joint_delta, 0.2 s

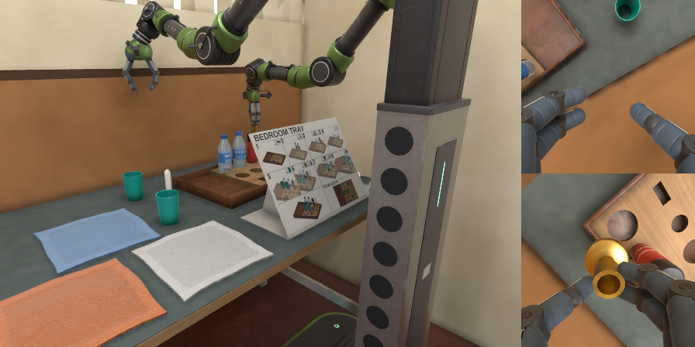R joints -4 31 66 -22 -66 -143, 707 -211 195, -4 1 -100, -87 49 4, 18, tips 0 -20 145, 12 17 146, -12 15 146. L joints 0 47 67 -31 -88 -132, 757 277 372, 0 0 -100, 59 81 0, 42, tips 0 30 146, 12 -29 146, -12 -29 147. Torso joints 777. Base. Camera -427 836 448, 69 -66 -31, -69 -72 0

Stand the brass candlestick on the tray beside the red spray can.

R514436550538537431486t500516494i500486495m500487495 L500500500500500500501t500500500i500501500m500501500
